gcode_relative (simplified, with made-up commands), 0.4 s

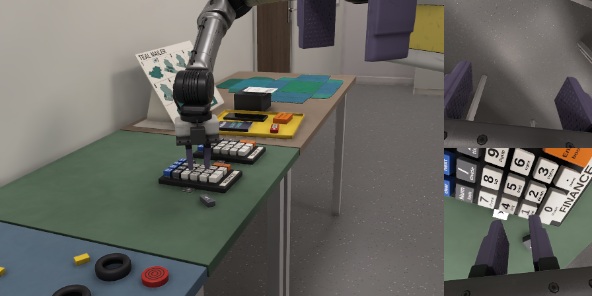R 362 -377 827, 0 0 -100, -96 28 0, 26. L 402 199 1155, 0 0 -100, 0 -100 0, 94. Camera 677 563 1207, -35 -88 -33, -92 38 -4

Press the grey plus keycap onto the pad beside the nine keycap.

T1 G91 G1 X9.3 Y65.9 Z-20.5 A0.2 B0.1 C18.2 S25.9
T2 G91 G1 X0.1 Y0.0 Z0.0
